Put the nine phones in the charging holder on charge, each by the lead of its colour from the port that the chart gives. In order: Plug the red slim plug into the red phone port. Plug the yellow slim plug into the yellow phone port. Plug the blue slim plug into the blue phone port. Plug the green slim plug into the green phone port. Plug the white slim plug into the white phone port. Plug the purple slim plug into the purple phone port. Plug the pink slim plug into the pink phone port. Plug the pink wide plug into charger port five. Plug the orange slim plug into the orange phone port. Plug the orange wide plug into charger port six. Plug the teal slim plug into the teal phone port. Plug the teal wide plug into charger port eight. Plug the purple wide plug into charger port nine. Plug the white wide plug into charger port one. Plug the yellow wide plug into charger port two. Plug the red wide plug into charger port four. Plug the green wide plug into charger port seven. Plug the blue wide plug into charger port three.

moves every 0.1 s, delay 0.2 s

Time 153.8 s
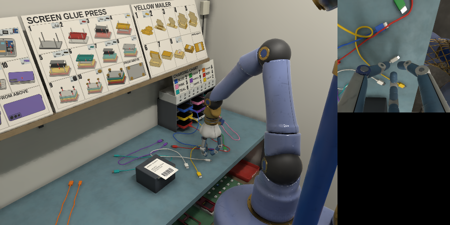C526 R541676509497600501532502405020t500482646i515509646m485509647e579555463

hold
R500511501500498500500
R500521501500496500500
R500519501500497500500
R500512500
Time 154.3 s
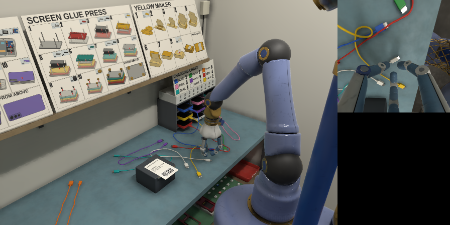C526 R541679509497600501534502406020t500482646i515509646m485509647e579557467

R500509499
R500508500
R499505500
hold
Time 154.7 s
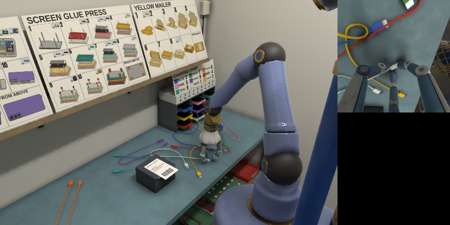C526 R541684509497600501535502406020t500482646i515509646m485509647e578559469

Ri501500502
Ri501500502
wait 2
Ri502500503
hold
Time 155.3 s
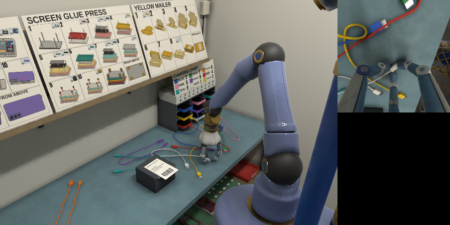C526 R541684509498600501535502406020t500482646i515509646m485509647e577559469

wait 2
R499503501t500502500i502501502m503499500
Rt500505500i501501501m505498500
hold
Rt500505500m504498499
R499503500500499500500t500500499i499499500m502498498
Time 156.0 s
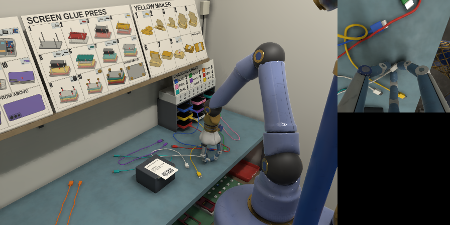C526 R541684509497600501535502406016t500485647i515509646m488508647e577559469

R498502500499500495500
R497501500498500489500m501499499
R496500501497500483500
R496499501497500477500
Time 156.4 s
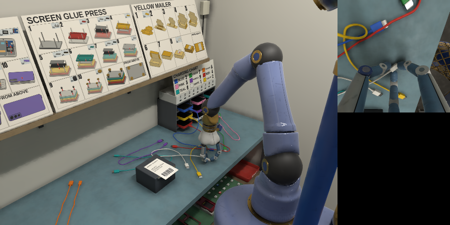C526 R541685509506600499535497407016t500484646i515509646m488507646e573560470

R495498501497500474500t500501500
R495499502497500473500
R495500502496500473500
R495500501496500473500
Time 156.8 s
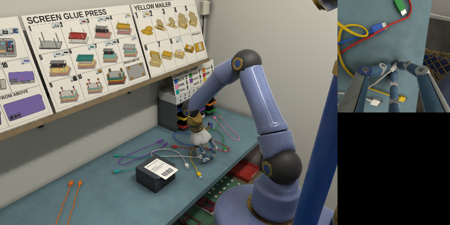C526 R540684510541591493531479407015t500484646i514508646m488508646e557568476

R495500500497500473500
R495501500497500474500
R496502501497500476500
R497502501497499480500m500498500
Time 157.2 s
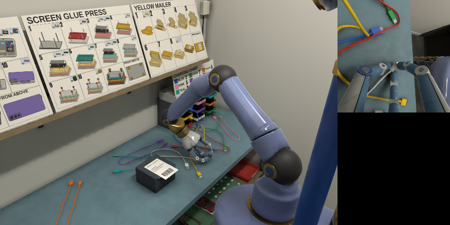C526 R539684510572568488519463409015t500485646i514508646m488508646e541585481

R497501500498499484500
R498500500499500489500
R500500500499500494500m501499499
hold
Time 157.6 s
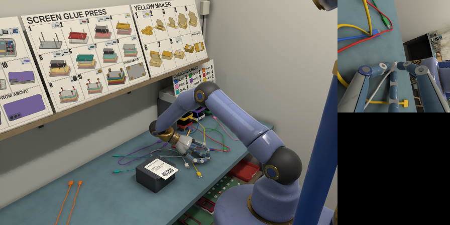C526 R539684510586549486510456411015t500484646i514508646m487507647e532597482

hold
hold
Rt500504498i497498498m505497498
Rt500505498i496497498m506496497
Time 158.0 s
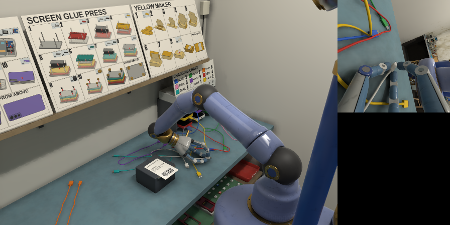C526 R539684510587547486509456411015t500484646i514508646m487507646e531599482

R500497500i496497498
R500493500
R500488500m504495498
R500486500
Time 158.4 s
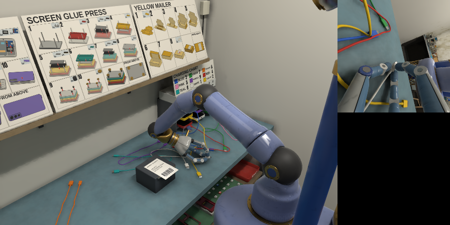C526 R539683510587547486509456411010t500486646i510506644m489508646e532597482

R500490499
hold
hold
hold
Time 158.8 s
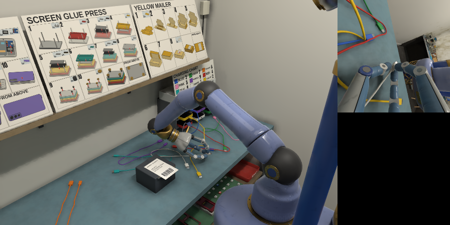C526 R539679510587547486509456411010t500486646i510505644m490507646e532595481

hold
hold
Rm503494497
hold
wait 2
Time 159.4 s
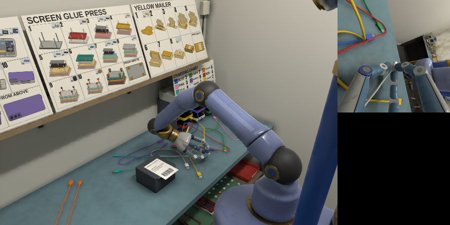C526 R539679510587547486509456411010t500486646i510505644m489507646e532595481

R500493500501507503500
R499485499502515506500
R500477498503523509500
R499470497505530512500t500505498i499500500
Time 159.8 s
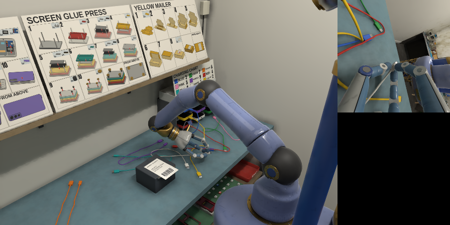C526 R538676509583551477501457410010t500486646i510505644m489507646e535593482

R500467496506533512500t500506497i498499499m505493497
R500467495507533511500t500507497i497498498m506492496
R499468495509533510500t500508496i496498498m508491495
R498468494510534509500t500509496i496498498m509491494
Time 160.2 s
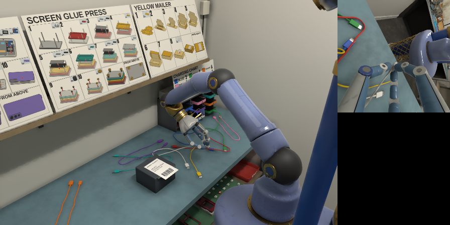C526 R537663507555567450466463413008t500486646i508504643m489507646e548581482

R497467495510534507500t500510495i495498497m510490493
R495467495509534505500i497498498
R492467497506535502500m509489493
R489466499503536501500i499499500
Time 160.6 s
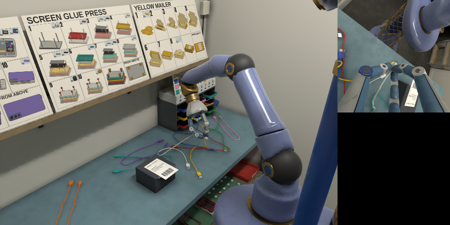C526 R534649504519580443430470435005t500487645i504503641m490507646e560566475

R487466500501536500500
R487465500500536500500
R486465500500536501500
R486466500500536501500
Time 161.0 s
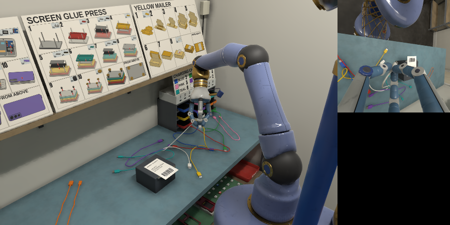C526 R528633505488582444406472479004t500487645i504503641m490507646e566559467

R486466500499536500500m509488493
R485466500499536500500
R486464500500536501500
R486461500500535501500
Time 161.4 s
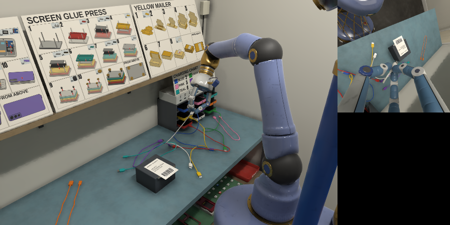C526 R519616505457582462412472538004t500487645i504503641m490507646e571551455

R486457501499535502500
R486452502499534503500t500508496i501501500m506488494
R487449502499532504500i500500499m508487494
R488448503500531505500t500509496m508487493
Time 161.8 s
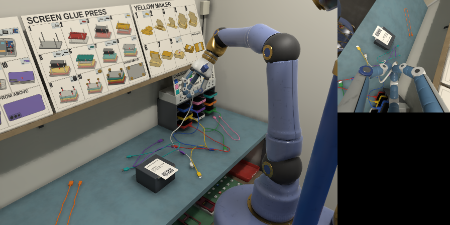C526 R514599507443581485439470574005t500487645i504503641m490507646e576546438

R488448504500531505500i498499499
R488448503501531505500m509488493
R487448503502531505500
R487449503502530504500
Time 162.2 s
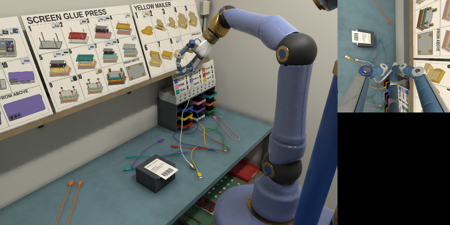C526 R508575509437576514482468593004t500487646i503502640m489506646e580544427

R488454502502526504500
R490461502502523504500
R493471502502518503500
R495480502502512502500
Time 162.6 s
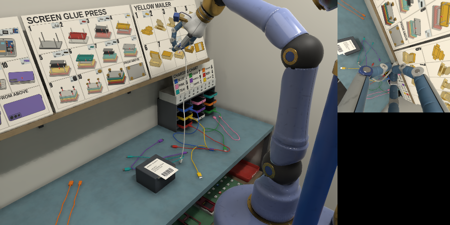C526 R503554511444572541522466591004t500487646i503502640m489506646e580544424

R497489501501506501500t500508496i502501501m507489494
Rt500506497i503502502m505491496
Rt500505498i505503503m503493497
Rt500504498i505503503m503494498
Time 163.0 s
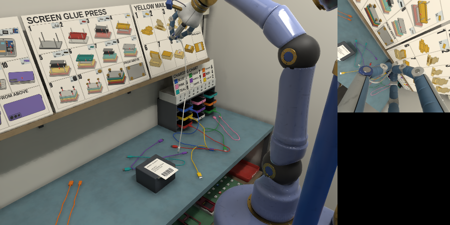C526 R502549511448571548532465588005t500486646i504503641m489507646e579544425

hold
Ri502501501
Rm504494497
hold
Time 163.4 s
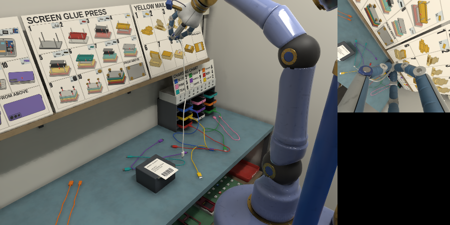C526 R502549511447570548532465588010t500486646i509506644m488507647e579544425

hold
hold
hold
hold
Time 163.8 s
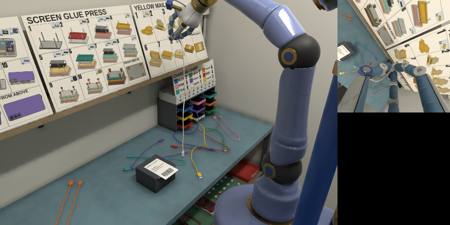C526 R502549511447570548532465588010t500486646i509506644m488507647e579544425

hold
hold
hold
hold
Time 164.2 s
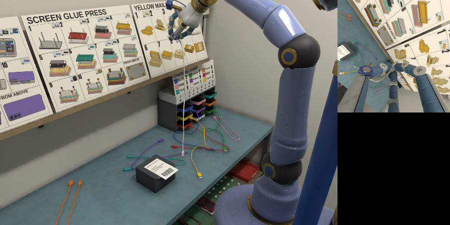C526 R502549511447570548532465588010t500486646i509506644m488507647e579544425

hold
Rt500503498m505495496
hold
hold
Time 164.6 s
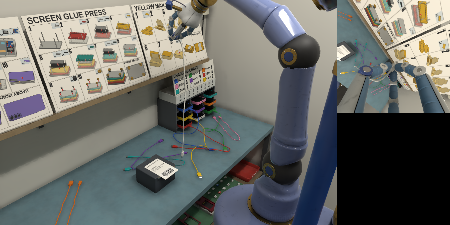C526 R502549511447570548532465588010t500486646i509506644m488507647e579544425

hold
hold
R503500500
R507500500499500499500m503495498
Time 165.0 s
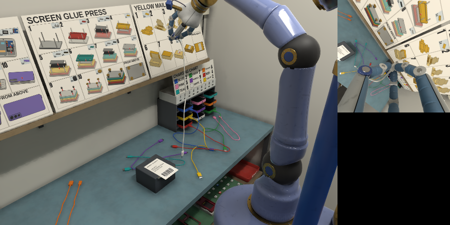C526 R502549511447570548532465588010t500485646i509506644m489506646e579544425

R511500500499500498500
R514500501499500498500
R518500501498500498500
R521500502497500498500
